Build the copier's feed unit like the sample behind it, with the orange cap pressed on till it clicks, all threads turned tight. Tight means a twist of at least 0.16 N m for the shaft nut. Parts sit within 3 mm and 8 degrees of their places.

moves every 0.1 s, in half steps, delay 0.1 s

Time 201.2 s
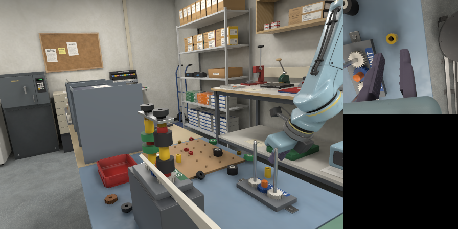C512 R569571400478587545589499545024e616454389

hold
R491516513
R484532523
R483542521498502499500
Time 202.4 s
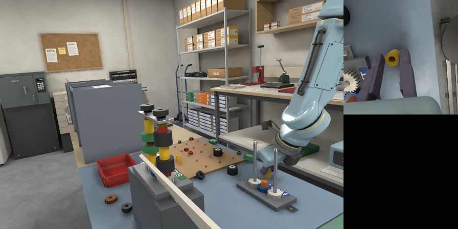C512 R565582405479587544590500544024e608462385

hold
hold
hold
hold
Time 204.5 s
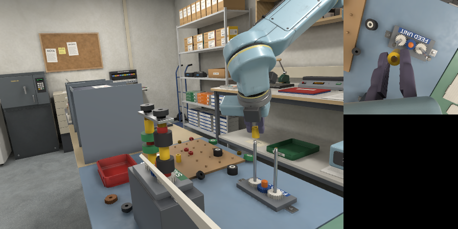C512 R548545384528587541584499446015e603464388

R499500502500502500500
hold
R500502500
R502500501
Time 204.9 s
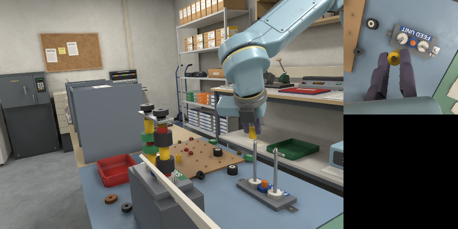C512 R548545384528587541583499445015e603465389

R509504510
R514510521
R511512518
R507512508
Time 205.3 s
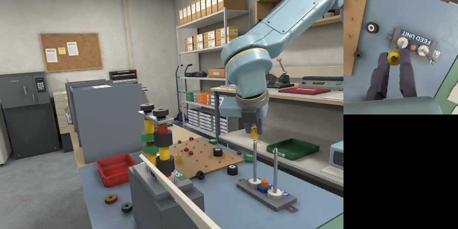C512 R550546387528587541583499445015e604463390

R502514501
R501516502501500502500
R498520501
R500524500
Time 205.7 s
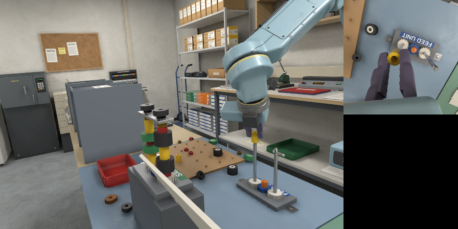C512 R551549387527587541583500445015e603463390

R499540498
R500558500
R500572500
R500574500
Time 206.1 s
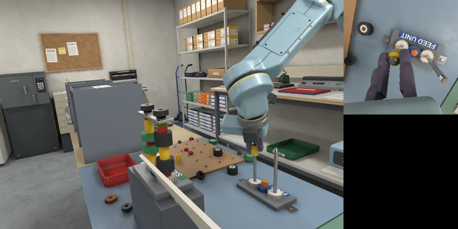C512 R551559387527587541583500445015e600467388

R499572498
R500566500
R500548500
R499526498
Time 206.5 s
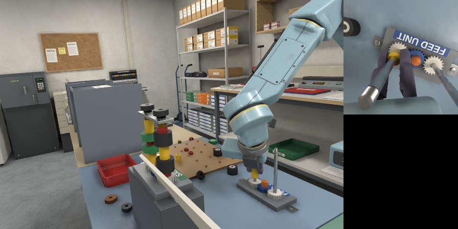C512 R551575387527587541583500445015e594476385

R500512500
hold
hold
R500500500
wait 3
R500500500500500500510
R500500500500500500506
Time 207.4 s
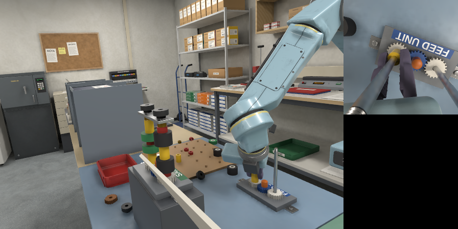C512 R551576387527587541583500445015e594477385

hold
hold
hold
hold
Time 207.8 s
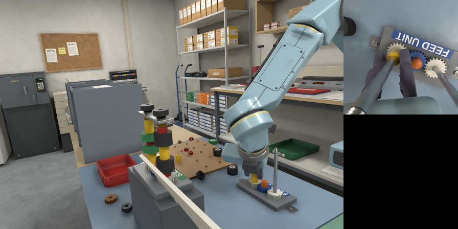C512 R551576387527587541584500445022e594477385

R495486489
R489472482
R477460492500498500500
R467456514
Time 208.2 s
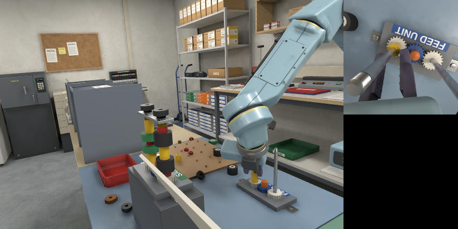C512 R549572385527587541584500445022e594476385

R456462550500496500500
R449472581500492500500
R446480601500492500500
R446484601500492500500
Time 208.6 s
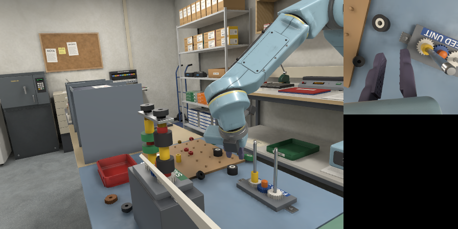C512 R539565398525587542586500449022e593475391

R445492599500492500500
R443502600500492500500
R443514600502492499500
R445520599502492499500
